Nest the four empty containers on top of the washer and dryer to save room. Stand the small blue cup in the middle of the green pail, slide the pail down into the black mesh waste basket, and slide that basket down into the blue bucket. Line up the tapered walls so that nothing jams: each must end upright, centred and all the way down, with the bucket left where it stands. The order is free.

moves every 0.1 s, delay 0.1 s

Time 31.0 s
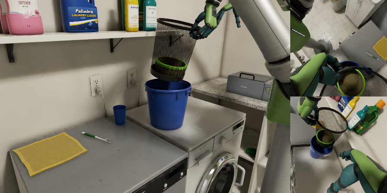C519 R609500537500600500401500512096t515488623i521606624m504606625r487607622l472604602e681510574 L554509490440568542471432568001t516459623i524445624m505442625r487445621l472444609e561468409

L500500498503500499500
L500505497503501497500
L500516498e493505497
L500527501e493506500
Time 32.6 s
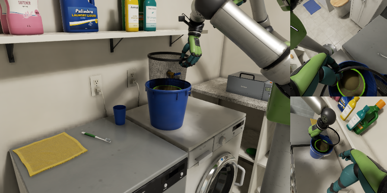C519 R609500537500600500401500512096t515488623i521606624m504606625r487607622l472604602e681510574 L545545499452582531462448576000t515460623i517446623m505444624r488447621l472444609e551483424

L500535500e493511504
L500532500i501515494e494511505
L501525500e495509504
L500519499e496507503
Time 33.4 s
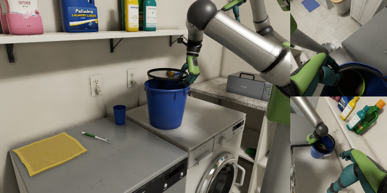C519 R609500537500600500401500512096t515488623i521606624m504606625r487607622l472604602e681510574 L545568499452582531462448576000t515460623i517446623m505444624r488447621l472444609e546492428

L500505499e500501501
hold
Li502514493
L501498500
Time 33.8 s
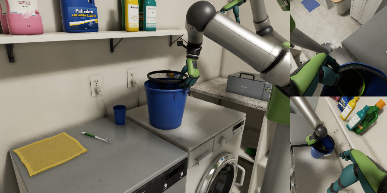C519 R609500537500600500401500512096t515488623i521606624m504606625r487607622l472604602e681510574 L545570499452582531462448577000t515460623i520445623m505443624r488447621l472444609e545492429

L500499500500500500500t502474487i500511495m500510495r500504498
Lt500491497i499505499m500503499r500501499
Lt500501500i498500500m500499500r500499500
Lt500501500i499499500m500499500l500498500
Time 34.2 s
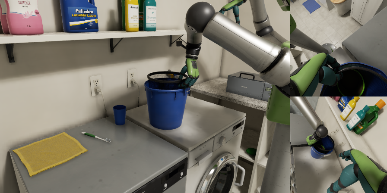C519 R609500538500600500401500512096t515488623i521606624m504606625r487607622l472604602e681510574 L545570499453583530461450577002t515461623i520445624m505443624r488446621l472444609e545493429

Lt500501499i499498500m500497500r500498500l500497500
Lt500501499i499498500m500497500r500498500l500496500
Lt500507500i499494500m500494500r500493500l500493500
Lt500514501i500487501m499490501r500487501l500487500
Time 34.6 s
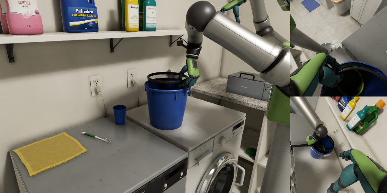C519 R609500537500600500401500512096t515488623i521606624m504606625r487607622l472604602e681510574 L545570499452582531462449577009t515464623i519441624m505439624r488442621l472440609e545492429

Lt500512501i501489501r500489501
Lt500507501i501494501m499494501l500492500
Li502498500m499494501r499493501
Li501499500r499492501
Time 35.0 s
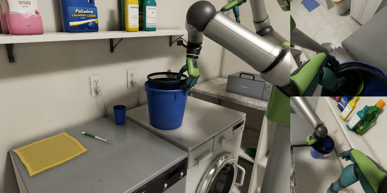C519 R609500537500600500401500512096t515488623i521606624m504606625r487607622l472604602e681510574 L545569499452582531462448576029t515476624i520431625m504433624r488434621l472428609e545492428

Lm499494502r499492501
L501502500m499494502r499492501
L501501500r499492501
L501500499m499495502r499492501
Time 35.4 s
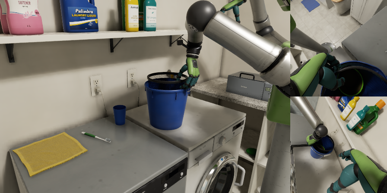C519 R609500537500600500401500512096t515488623i521606624m504606625r487607622l472604602e681510574 L545569499452582531461448576031t515476624i521430625m504430625r488431621l472428609e545492428

L501500499
L501499499
L500499499m500497501
L500498499m501498500
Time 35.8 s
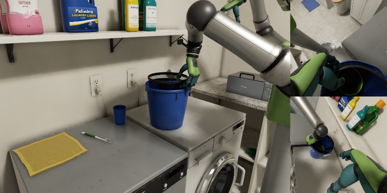C519 R609500537500600500401500512096t515488623i521606624m504606625r487607622l472604602e681510574 L545568499452582531461448576032t515476624i521430625m503427626r487427622l472428609e546492428

L500497499m501500500
L501497500m501502499r500498501
L501498500m500503499r501502500
L500499500m500503499r501505500
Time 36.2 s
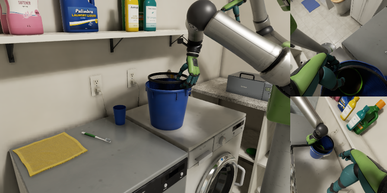C519 R609500537500600500401500512096t515488623i521606624m504606625r487607622l472604602e681510574 L545567499452582531462448577032t515476624i521430625m504428626r487424622l472428609e546491428

hold
hold
hold
L500492500t500506500i500494501m500494500r500494500l500494500
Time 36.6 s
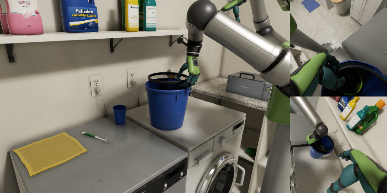C519 R609500537500600500401500512096t515488623i521606624m504606625r487607622l472604602e681510574 L545567499452582531462448577031t515476624i521430625m504430625r488429622l472428609e546491428

L500483500t500512500i500488501m500488500r500489500l500488500e505491497
L500473500t500517500i500484500m500484500r500484499l500484499e507487495
L500468500t500518500i500483500m500483500r500484500l500484498e507487494
L500472500t500518500i500483500m500483500r500483500l500485496
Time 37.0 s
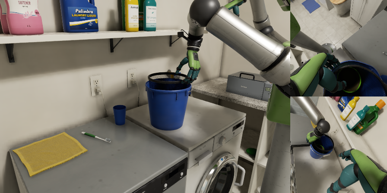C519 R609500537500600500401500512096t515488623i521606624m504606625r487607622l472604602e681510574 L545559499452582531462448577058t515490625i521416626m504416625r488416622l472413609e547488427

L500481500t500516500i500486500m500484500r500484500l500488495
L500491500i500491500
L500497500500499500500
L496500496500493499500i500499500
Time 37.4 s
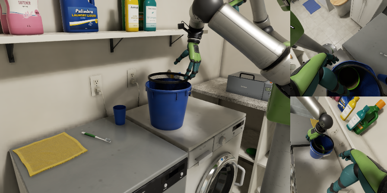C519 R609500537500600500401500512096t515488623i521606624m504606625r487607622l472604602e681510574 L545551499452582531461448577094t515508624i521399626m504398626r488398622l472401605e549485425

L492500492500486499500
L487500487499477498500e498500496
L483500484499470497500e498500495
L480500482499467497500e495502492
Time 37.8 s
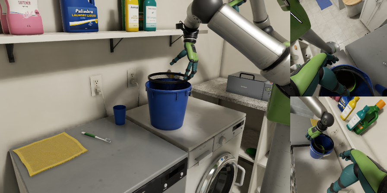C519 R609500537500600500401500512096t515488623i521606624m504606625r487607622l472604602e681510574 L540551493447584514437451560095t515508624i521398626m504398625r488397622l472401605e548486423

L480501481500466497500e493504490
L479501480500465497500e492504487
L479500481501466497500e492504485
L478500480501466497500
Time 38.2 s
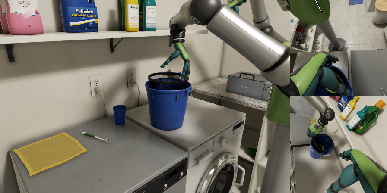C519 R609500537500600500401500512096t515488623i521606624m504606625r487607622l472604602e681510574 L531552484451586487414454521095t515508624i521398626m504398625r488397622l472401605e545488418

L478500480501466497500e486513479
L478501481502466497500e486514478
L477503483503466497500e487515477
L477506487503466497500e487517479
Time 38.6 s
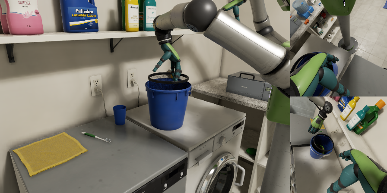C519 R609500537500600500401500512096t515488623i521606624m504606625r487607622l472604602e681510574 L522552475467589468413458474095t515508624i521398626m504398625r488397622l472401605e539493409

L476510491503466497500e487521482
L473514497504466497500e487523486
L472517501505466497500e490520489
L472520504505466497500
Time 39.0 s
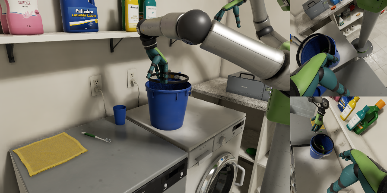C519 R609500537500600500401500512096t515488623i521606624m504606625r487607622l472604602e681510574 L513557473487591462431464437095t515508624i521398626m504398625r488397622l472401605e535500404

L471522505506467498500e491521489
L472522505506467499500
L472522505507467500500
L472522505507466501500
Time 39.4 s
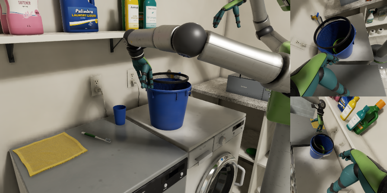C519 R609500537500600500401500512096t515488623i521606624m504606625r487607622l472604602e681510574 L502566476509594468471472408095t515508624i521398626m504398625r488397622l472401605e531509399

L473522505506466501500e498506487
L473522507506467502500e500503491
L473523511506467503500e499506494
L473525518506467504500e497509502
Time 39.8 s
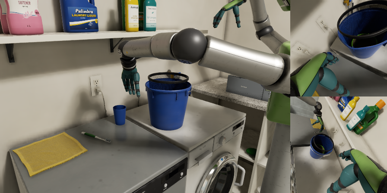C519 R609500537500600500401500512096t515488623i521606624m504606625r487607622l472604602e681510574 L490576479519597484520481404095t515508624i521398626m504398625r488397622l472401605e530512395

L473526526506467505500e498507515
L474525535505469505500e498508528
L476524541504472504500e498513539
L477524545504475504500e500517547
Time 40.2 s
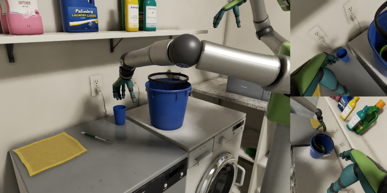C519 R609500537500600500401500512096t515488623i521606624m504606625r487607622l472604602e681510574 L479587492518598501563489423095t515508624i521398626m504398625r488397622l472401605e529516400

L478523546503476505500e504522551
L479523546502477505500e508525556
L481521544502479505500e513530557
L486516535502484504500e514529547
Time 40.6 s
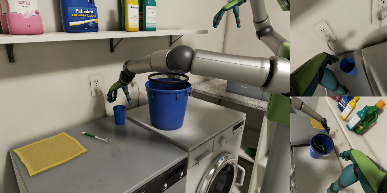C519 R609500537500600500401500512096t515488623i521606624m504606625r487607622l472604602e681510574 L468598514509599511588497453095t515508624i521398626m504398625r488397622l472401605e532529428

L491511523501489503500e513524534
L496506511500494502500e508513518
hold
L500500501
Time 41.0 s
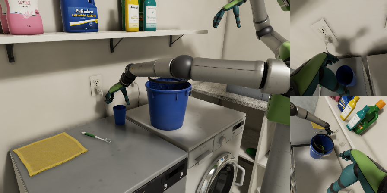C519 R609500537500600500401500512096t515488623i521606624m504606625r487607622l472604602e681510574 L465601520506599513593500463095t515508624i521398626m504398625r488397622l472401605e536536437

hold
hold
L502507503
L503515504499500499500
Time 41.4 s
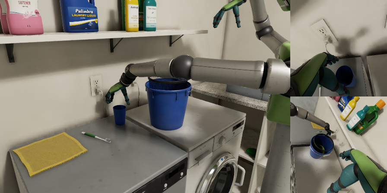C519 R609500537500600500401500512096t515488623i521606624m504606625r487607622l472604602e681510574 L465602520505599513593500462095t515508624i521398626m504398625r488397622l472401605e536537438

L502523504
L500524502500500499500
L500522500
L500517500
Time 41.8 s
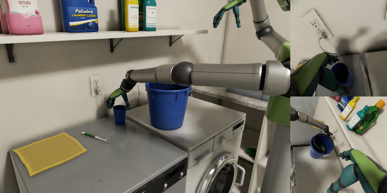C519 R609500537500600500401500512096t515488623i521606624m504606625r487607622l472604602e681510574 L466612521507599512593498462095t515508624i521398626m504398625r488397622l472401605e538544441

L500510500
hold
hold
hold
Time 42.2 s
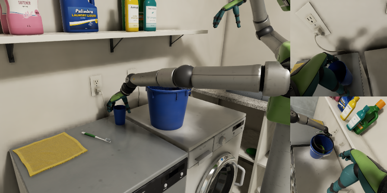C519 R609500537500600500401500512096t515488623i521606624m504606625r487607622l472604602e681510574 L466614521507599512593498462095t515508624i521398626m504398625r488397622l472401605e539546442

Lt500497500m500502500r500502500l500503502
Lt500491500i500506500m500508500r500508500l500508504
Lt500488500i500509500m500512500r500511500l500511504
Lt500489500i500510500m500512500r500511500l500510502
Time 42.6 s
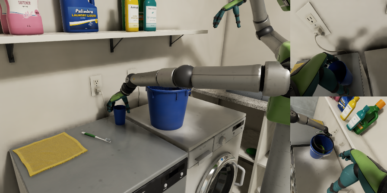C519 R609500537500600500401500512096t515488623i521606624m504606625r487607622l472604602e681510574 L466614521507599512593498462080t515500624i521405626m504405625r488405622l473409609e539546442

Lt500489500i500509499m500512500r500511500l500504500
Lt500494500i500510500m500505500r500505500l500500499
Lt500499500i500498500m500500499r500504500l499496498
Lt500495500i500497500m500501499l499496498
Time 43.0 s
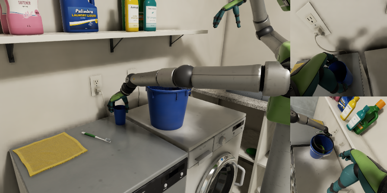C519 R609500537500600500401500512096t515488623i521606624m504606625r487607622l472604602e681510574 L466614521507599512593498462067t515494624i521413626m504412625r488414622l474417611e539546442

Lt500490500i500499500m500502500
Lt500488500i500504500m500504500
Lt500490500m500505500
Lt500490499i500506500m500508499r500502500l499498498
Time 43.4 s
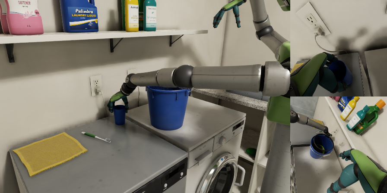C519 R609500537500600500401500512096t515488623i521606624m504606625r487607622l472604602e681510574 L466614521507599512593498462065t515490625i521411626m504410625r488415622l473417611e539546442

hold
hold
hold
L501493499
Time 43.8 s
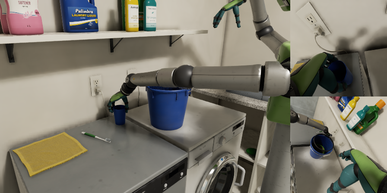C519 R609500537500600500401500512096t515488623i521606624m504606625r487607622l472604602e681510574 L466614521507599512593498462064t515491624i521412625m504411625r488416622l472415609e539546442

L502484497
L503475493500501500500
L506471489500502499500e487469475
L509465483499504498500e487463467
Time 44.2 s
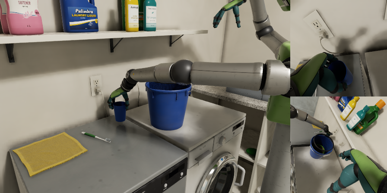C519 R609500537500600500401500512096t515488623i521606624m504606625r487607622l472604602e681510574 L467607519507599512592498462064t515491624i521412625m504411625r488416622l472415609e536540437

L513461477499506498500e488463461
L515459474499507498500e490466459
L515458475499507497500e494470461
L516456477499506497500e498472465
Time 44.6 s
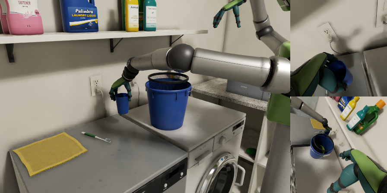C519 R609500537500600500401500512096t515488623i521606624m504606625r487607622l472604602e681510574 L473588508511599510588495453064t515491624i521412625m504411625r488416622l472415609e530521417

L518456480498506497500e500474470
L520456484498506497500e502476475
L521455487499506497500e504478478
L521455488498506497500e505479481
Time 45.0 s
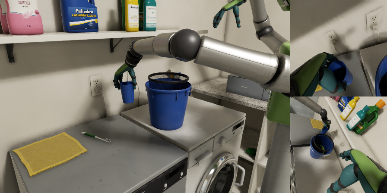C519 R609500537500600500401500512096t515488623i521606624m504606625r487607622l472604602e681510574 L481571501515599507584491447064t515491624i521412625m504411625r488416622l472415609e530513408

L522454488498506497500e506480484
L522455489498506497500e507480486
L523456491499505497500t499489500i500504500m501507500
L527459498498506497500
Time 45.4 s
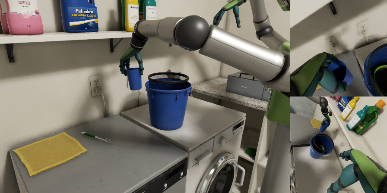C519 R609500537500600500401500512096t515488623i521606624m504606625r487607622l472604602e681510574 L490551495519598503579487440064t515491624i521412625m504411625r488416622l472415609e533504400

L532466506498506498500
L535479516498506498500
L537489524498505498500e507488517
L537496530498505498500e507489522
